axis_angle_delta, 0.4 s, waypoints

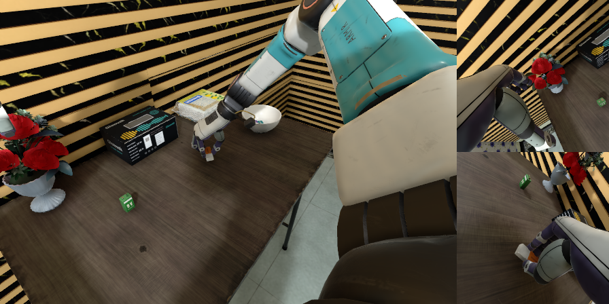R 507 -489 54, 9 -7 -99, 61 79 0, 16, tips 15 33 121, 21 64 123, 4 65 123, -12 59 119, -28 60 108. L 534 -100 353, 0 0 -100, -100 0 0, 93, tips 15 10 122, 21 -103 119, 4 -105 123, -13 -106 119, -28 -102 98. Camera 114 -69 503, 47 -63 -62, -80 -60 0

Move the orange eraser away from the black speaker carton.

right position: -4.1 8.6 0.6; rotation: 0.03 0.01 1.00 8.2; gripper: 0.1; thumb: 0.4 2.9 -1.4; index: -0.1 -2.1 -0.6; middle: 0.1 -1.2 -0.5; ring: 0.0 -0.2 -0.1; little: 0.0 0.0 0.0
left position: 0.0 0.0 0.0
